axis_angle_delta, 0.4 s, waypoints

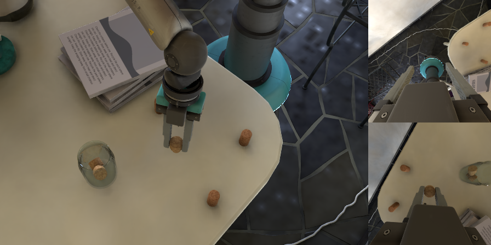R 410 -423 866, 20 -12 -97, -57 -82 -2, 26. L 401 -2 1086, 0 0 -100, 0 -100 0, 80. Camera 736 -559 1615, -43 20 -88, 35 93 4

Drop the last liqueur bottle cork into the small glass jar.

right position: -3.0 -11.0 2.3; rotation: -0.16 0.06 -0.99 2.9; gripper: 0.0
left position: 0.0 0.0 0.0; rotation: -0.20 -0.97 0.16 0.1
